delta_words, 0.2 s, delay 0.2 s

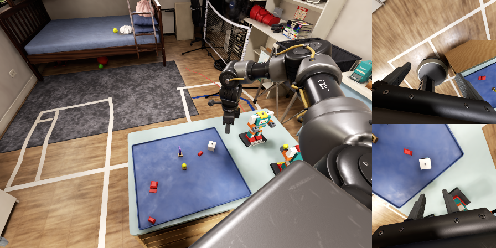R 203 614 572, 10 99 -2, 21 0 98, 42. L -460 480 30, 1 100 0, 46 -1 89, 110. Base. Camera 780, 0 72 70, 100 0 0

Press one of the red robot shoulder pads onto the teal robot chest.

R left 85 down 72 near 30 tipaway 1 cw 19 tipleft 4 L right 0 B500500500
